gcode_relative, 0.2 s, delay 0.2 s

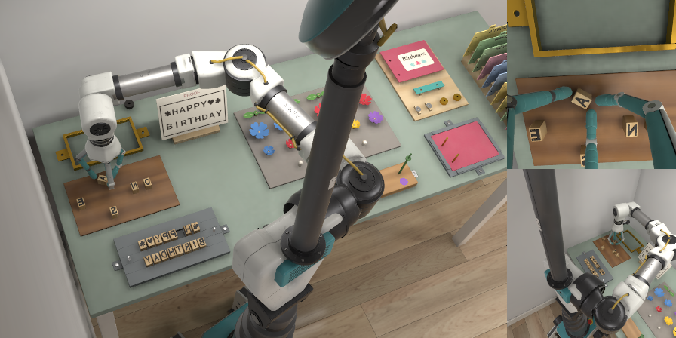R 540 145 31, 0 -1 -100, -74 -67 0, 30, tips 0 -38 200, 11 7 200, -11 6 199. Base. Camera -262 499 1572, 34 -39 -86, -61 -79 11

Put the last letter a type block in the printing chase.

G91 G1 X0.0 Y0.0 Z0.0 A0.0 B0.0 C0.0 S25.2
M100 (thumb) 0.0 3.2 1.0
M100 (index) -2.9 -2.0 1.1
M100 (middle) 2.3 -0.7 1.0
